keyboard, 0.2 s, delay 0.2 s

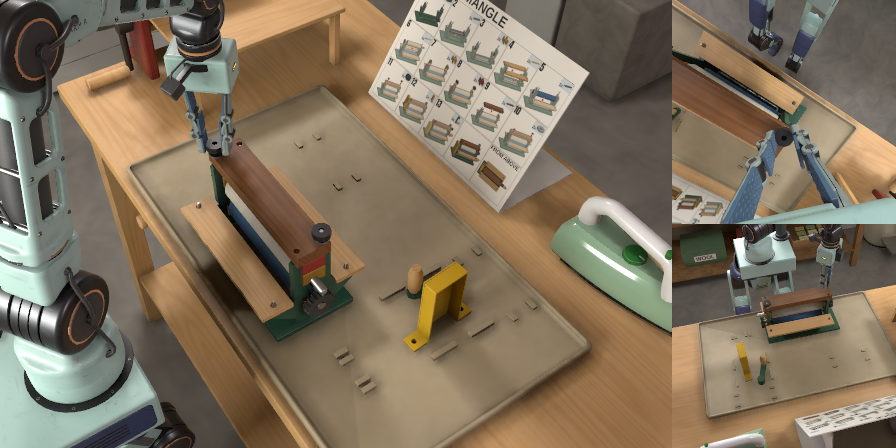R -195 884 961, 0 100 0, -99 0 15, 27. Base. Camera 1112, 0 75 66, 100 0 0

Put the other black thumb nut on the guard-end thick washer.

> d1 q11 z15
